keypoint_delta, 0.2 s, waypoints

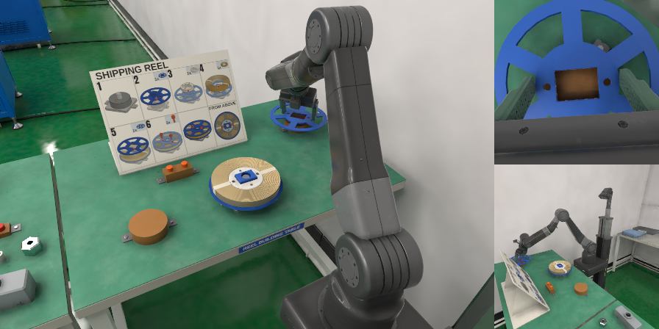R 192 608 1074, 16 91 38, 92 0 -39, 99. Base. Camera 1464, 1 62 79, 100 -2 0

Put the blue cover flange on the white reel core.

R493466488510500495491499503 B500500500
